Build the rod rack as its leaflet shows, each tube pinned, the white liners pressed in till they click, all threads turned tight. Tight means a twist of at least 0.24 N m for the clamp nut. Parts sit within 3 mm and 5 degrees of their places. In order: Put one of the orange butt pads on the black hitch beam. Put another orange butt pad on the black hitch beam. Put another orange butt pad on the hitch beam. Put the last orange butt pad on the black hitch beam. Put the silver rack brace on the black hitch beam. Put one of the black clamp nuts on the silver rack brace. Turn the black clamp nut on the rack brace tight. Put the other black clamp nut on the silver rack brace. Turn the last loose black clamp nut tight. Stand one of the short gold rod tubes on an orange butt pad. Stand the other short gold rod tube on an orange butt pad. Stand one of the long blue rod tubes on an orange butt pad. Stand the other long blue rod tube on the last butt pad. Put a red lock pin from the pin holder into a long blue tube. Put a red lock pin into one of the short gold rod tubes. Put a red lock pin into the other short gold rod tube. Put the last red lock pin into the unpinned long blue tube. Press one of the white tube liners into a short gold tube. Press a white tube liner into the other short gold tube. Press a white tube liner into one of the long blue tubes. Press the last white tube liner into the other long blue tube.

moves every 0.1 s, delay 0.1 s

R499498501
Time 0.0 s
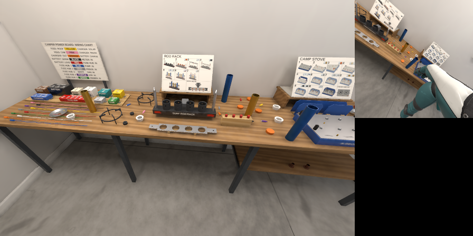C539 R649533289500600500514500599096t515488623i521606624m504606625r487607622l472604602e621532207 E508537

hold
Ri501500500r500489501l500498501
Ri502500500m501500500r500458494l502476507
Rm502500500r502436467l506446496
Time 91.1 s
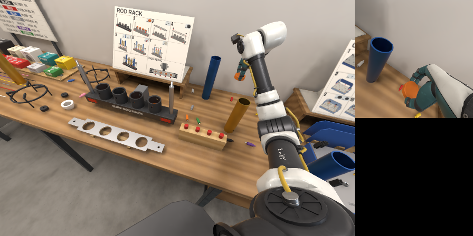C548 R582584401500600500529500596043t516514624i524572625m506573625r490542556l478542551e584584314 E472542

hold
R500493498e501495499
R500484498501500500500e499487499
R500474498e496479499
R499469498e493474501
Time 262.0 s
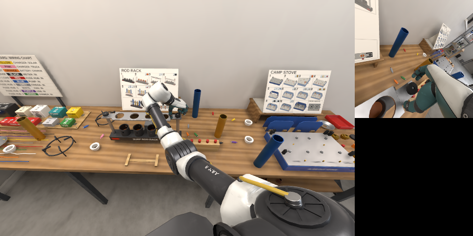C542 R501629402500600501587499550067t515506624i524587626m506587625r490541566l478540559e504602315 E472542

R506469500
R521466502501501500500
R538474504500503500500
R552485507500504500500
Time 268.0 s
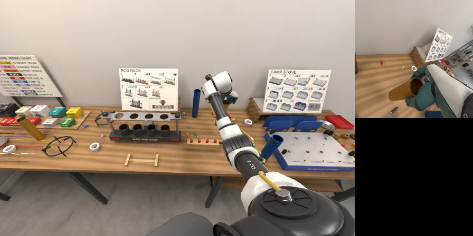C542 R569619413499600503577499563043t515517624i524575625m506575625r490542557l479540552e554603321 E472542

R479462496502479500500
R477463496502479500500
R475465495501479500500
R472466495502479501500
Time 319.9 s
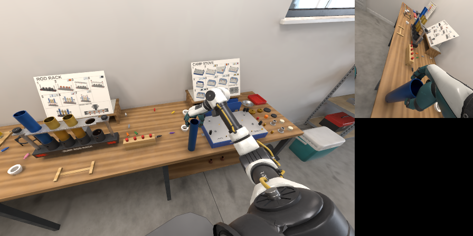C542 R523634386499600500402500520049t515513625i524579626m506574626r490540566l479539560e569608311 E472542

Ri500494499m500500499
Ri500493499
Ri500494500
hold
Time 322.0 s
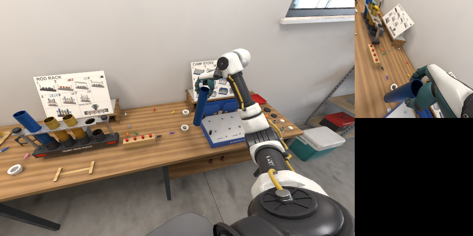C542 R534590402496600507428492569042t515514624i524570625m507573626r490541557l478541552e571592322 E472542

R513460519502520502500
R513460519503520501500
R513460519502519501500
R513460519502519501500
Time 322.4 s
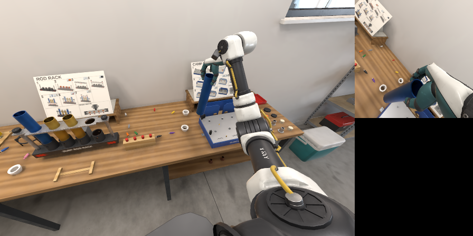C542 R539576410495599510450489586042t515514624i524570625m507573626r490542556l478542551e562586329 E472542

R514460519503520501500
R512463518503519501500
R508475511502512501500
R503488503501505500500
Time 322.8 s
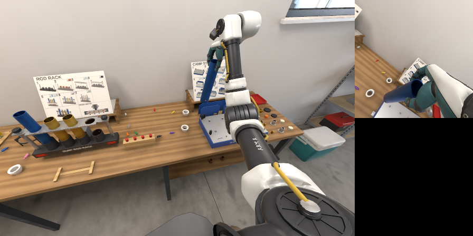C542 R545562418496599514474485595042t515514624i524570625m507573626r490542556l478542551e551575335 E472542

hold
R499497498
hold
hold
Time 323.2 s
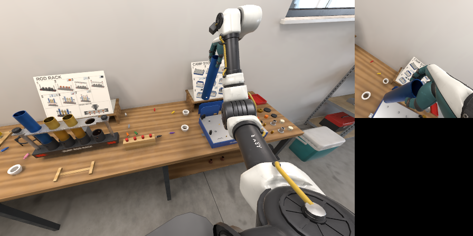C542 R546560420497599515478485596042t515514624i524570625m507573626r490542556l478542551e549573336 E472542

B501502500
B502508502
B504516505
B507525508
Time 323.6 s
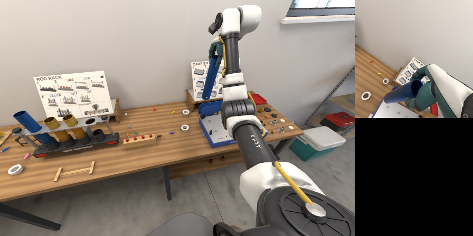C542 R545560420497599515478485596042t515514624i524570625m507573626r490542556l478542551e548573335 E472542

B509534511
R495496497 B511542513
B513549516
B515555517
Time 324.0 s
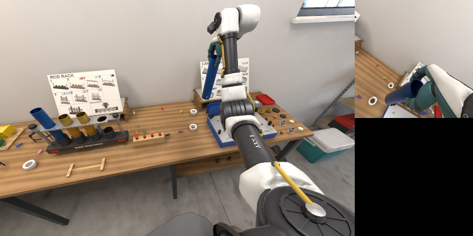C542 R544559419497599515478485596042t515514624i524570625m507573626r490542556l478542551e547573335 E472542

B516561519
B516565520
B517569522
B518572523
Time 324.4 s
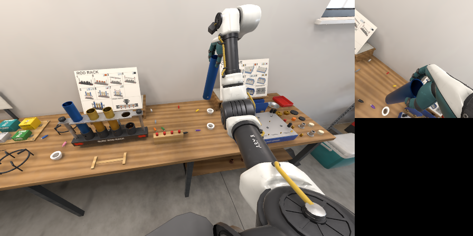C542 R545560419497599515478485596042t515514624i524570625m507573626r490542556l478542551e548573335 E472542

B519572523
B518572523
B518570522
B517568521
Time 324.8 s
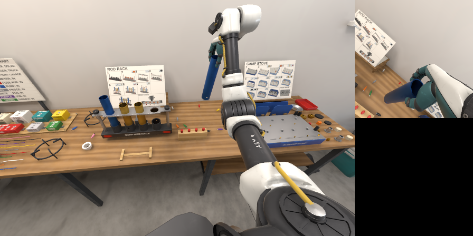C542 R545559420497599515478485596042t515514624i524570625m507573626r490542556l478542551e550573336 E472542

B517565520
B516561520
Rm499487495r500501500 B514555518
B512549516
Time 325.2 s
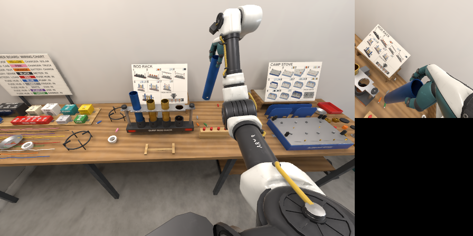C542 R546559420497599515478485596042t515514624i524570625m507573626r490542556l478542551e547573335 E472542

B511542513
B509534510
B507526508
B505517506
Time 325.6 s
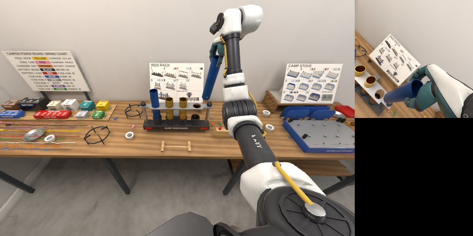C542 R547559420497599515478485596042t515514624i524570625m506572625r490543556l478542551e550573336 E472542

hold
hold
hold
hold
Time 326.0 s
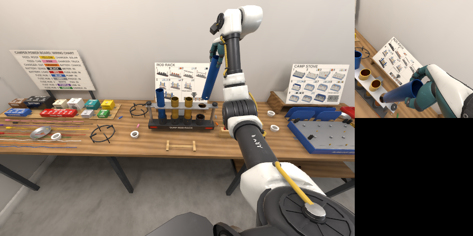C542 R547559420497599515478485596042t515514624i524570625m506572625r490543556l478542551e551573336 E472542

hold
hold
hold
hold
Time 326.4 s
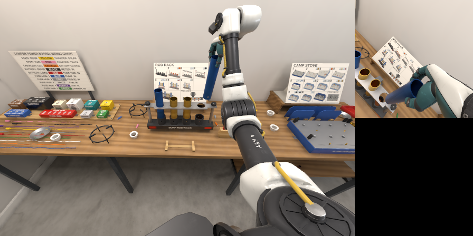C542 R545559420497599515478485596042t515514624i524570625m506572625r490543556l478542551e548573336 E472542

hold
hold
hold
R491509496501499500500
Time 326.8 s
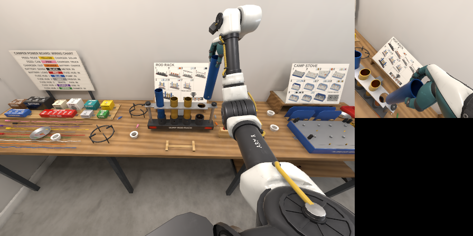C542 R546559420497599515478485596042t515514624i524570625m506572625r490543556l478542551e549573336 E472542

R484519495501498500500
R486519495
hold
R499498497
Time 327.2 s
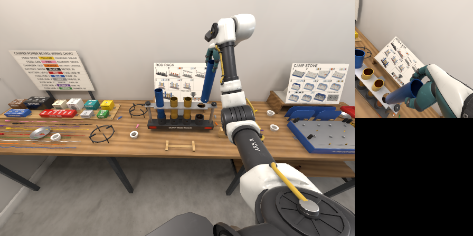C542 R542565419497599515476484596042t515514624i524570625m506572625r490543556l478542551e550579334 E472542

hold
hold
hold
hold
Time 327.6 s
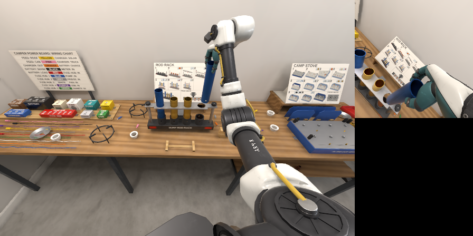C542 R542566419496599515476484596042t515514624i524570625m506572625r490543556l478542551e550579334 E472542

hold
hold
R499497497i498489497r500498501
Rm500489496
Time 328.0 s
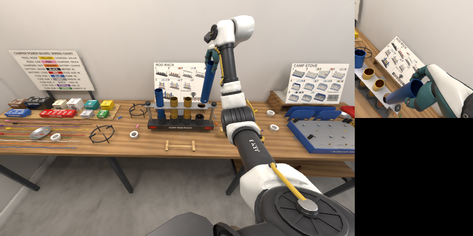C542 R542566419496599515476484596042t515514624i524570625m506572625r490543556l478542551e550579334 E472542

Rr500498501
Rr500498501
Rr500498501
Rr500498501
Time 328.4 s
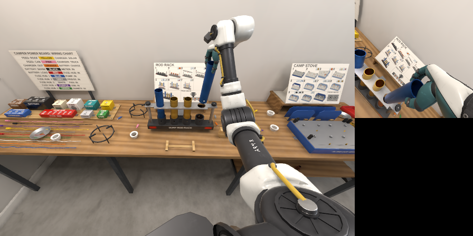C542 R541566419496599515476484596042t515514624i524570625m506572625r490541557l478542551e550580334 E472542

hold
hold
hold
R498507502
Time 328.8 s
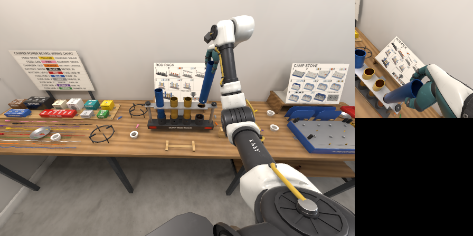C542 R541566419496599515476484596042t515514624i524570625m506572625r490539558l478542551e550580334 E472542

R496517505501500499500
R495524507501500498500
R496521506
R498514501501501499500
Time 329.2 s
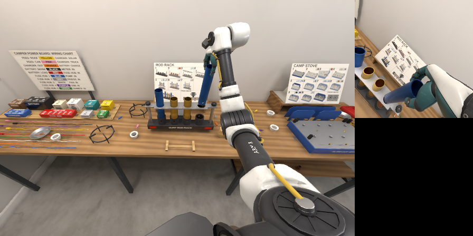C542 R540572421497599516476484596042t515514624i524570625m506572625r490539558l478542551e550583333 E472542

R499508497
R500502497499500499500
R499500502497500499500
R497500509494500499500
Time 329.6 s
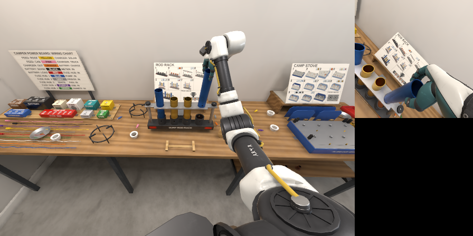C542 R540577421499599516476484596042t515514624i524570625m506572625r490539558l478542551e550586331 E472542

R495501514492500498500
R494502518491500498500
R493503517492500498500
R495502510495500498500
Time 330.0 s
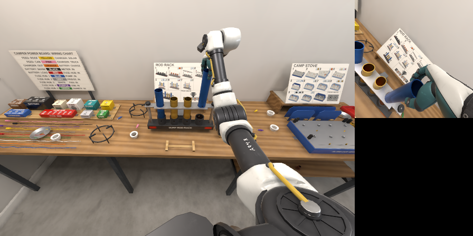C542 R539579427500600506476494597042t515514624i524570625m506572625r490539558l478542551e542577335 E472542

hold
R500497498
hold
hold
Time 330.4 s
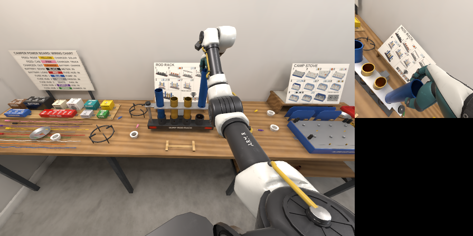C542 R538580429502600501476500597042t515514624i524570625m506572625r490539558l478542551e539571337 E472542

R499516498
R499535498
R500549498
R500545498
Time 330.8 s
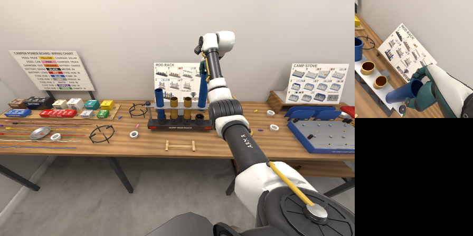C542 R538584430502600501476499597042t515514624i524570625m506572625r490539558l478542551e540576336 E472542

R500534497
R499524497
R500520498
R499523497
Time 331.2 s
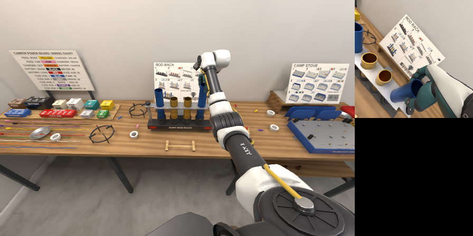C542 R538601429502600501476499597042t515514624i524570625m506572625r490539558l478542551e542585332 E472542

R499521498
R500515498
R500507498
hold
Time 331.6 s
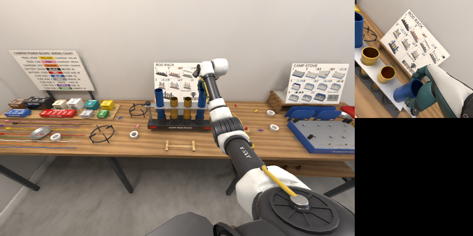C542 R538610430502600501476499597042t515514624i524570625m506572625r490539558l478542551e543590331 E472542

hold
hold
hold
Rt501512499i499494499m500494499
Rt501500500i500499500m500499500
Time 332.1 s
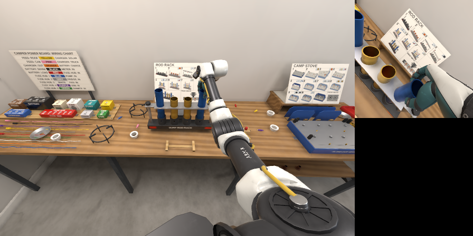C542 R538611430502600501476499597042t515514624i524570625m506572625r490539558l478542551e544590331 E472542

Rt500498500i500502500m500502500
Rt500496500i500504500m500504500
Rt500492500i500514500m500512500r500500502l500499501
Ri500515500m500512500l501497503
Rt500499500i500510500m500508500r500501505l500499504
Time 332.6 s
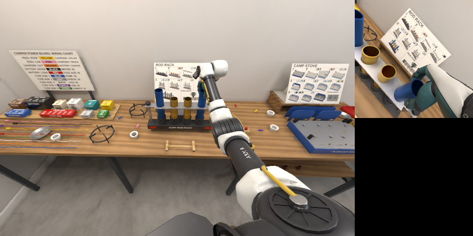C542 R538611430502600501476499597048t515511625i524573625m506575625r490539558l478542551e544590331 E472542

Ri500503500m501502500l500499503
Rr500500503l500501504
Ri500499500r500500502l501499504
Rr500500502l501499504
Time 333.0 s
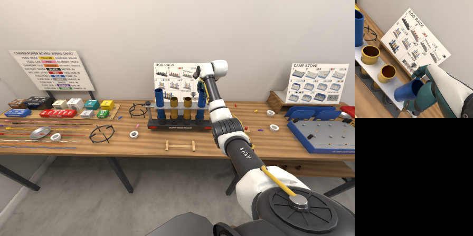C542 R538611430502600501476499597063t515508625i524585626m506585625r490539563l478540555e544590331 E472542

Rt500501500
R499492498r500501501
R499482498r500501501
R501470498
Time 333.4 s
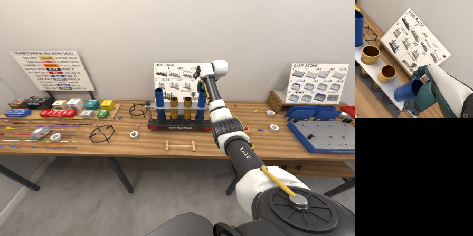C542 R538611430502600501476499597061t515509625i524584625m507585625r490539565l479539559e544590331 E472542

R505462497500499500500
R516462493500496500500
R532470487499492501500
R546485482499489501500
